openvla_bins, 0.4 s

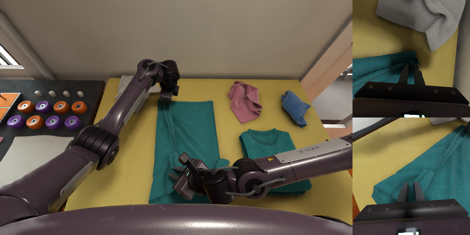R -6 192 585, -52 12 84, 58 -67 45, 17. L -43 -85 786, -8 35 93, 19 -91 36, 14. Base. Head 0 56. Camera 1418, 0 -55 -83

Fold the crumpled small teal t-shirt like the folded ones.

146 125 121 129 128 128 72 131 117 116 128 128 128 41 128 128 128 128 128
